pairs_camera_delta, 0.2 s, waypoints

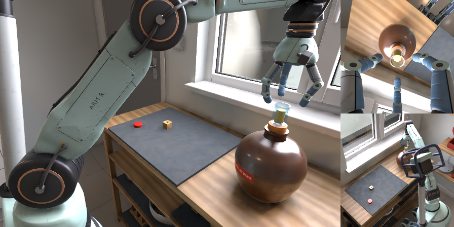R 304 -44 527, 1 91 42, -65 -31 69, 75, tips 0 -45 147, 39 23 147, -39 23 146. Base. Camera 497, 0 -91 -42

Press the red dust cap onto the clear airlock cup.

position x=-22 y=-20 z=+11 rotation rx=+0.0 ry=+0.0 rz=-0.1 grip=+1 thumb thumb_x=+0 thumb_y=+0 thumb_z=+0 index index_x=+0 index_y=+0 index_z=+0 middle middle_x=+0 middle_y=+0 middle_z=+0 | base forward=+0 left=+0 turn_left=+0.0
